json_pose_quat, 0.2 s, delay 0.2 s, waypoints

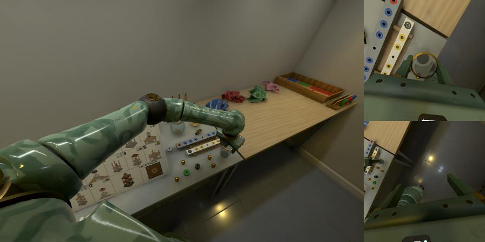R 331 -399 410, 37 0 -93, -1 -100 0, 110. L 548 -35 104, 23 -12 -97, -45 -89 0, 57. Base. Head 24 43. Camera 133 32 608, 67 29 -68, 40 -92 0
{"right": {"position": [0.331, -0.399, 0.410], "rotation": [0.001, 0.982, -0.002, 0.191], "gripper": 0.110}, "left": {"position": [0.548, -0.035, 0.104], "rotation": [0.032, 0.964, -0.231, 0.126], "gripper": 0.057}, "base": [0.000, 0.000, 0.000], "head": [0.410, 0.748]}

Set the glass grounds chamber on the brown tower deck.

{"right": {"position": [0.331, -0.398, 0.411], "rotation": [0.001, 0.981, -0.003, 0.195]}, "left": {"position": [0.546, 0.047, 0.145], "rotation": [0.022, 0.976, -0.176, 0.126], "gripper": 0.046}, "base": [0.000, 0.000, 0.001], "head": [0.413, 0.748]}
